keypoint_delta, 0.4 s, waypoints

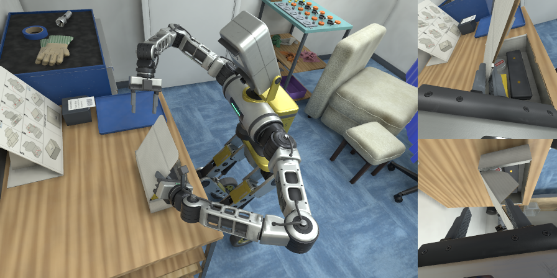R -177 651 726, -1 82 -57, 93 22 30, 66. L -90 737 497, -53 37 76, 80 52 31, 8. Base. Camera 902, 8 73 68, 99 -10 0

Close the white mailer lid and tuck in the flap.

R549473450458513548452531550 L523519509478490491490487496
